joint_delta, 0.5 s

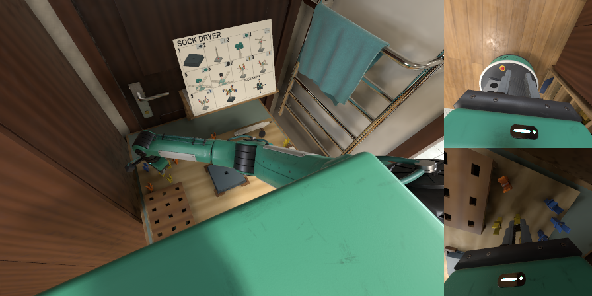R joints 44 -1 -67 60 40 -83 -66, 577 67 867, 0 1 -100, 87 50 1, 11. L joints -50 -4 27 99 -157 53 -123, 5 402 704, 0 0 -100, 100 3 0, 30. Torso joints 858. Base. Head -23 57. Camera 117 -26 1636, 50 -22 -84, -40 -92 0

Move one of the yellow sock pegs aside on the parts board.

R504553515594514450512497 L500500500501500500500500 B500500500
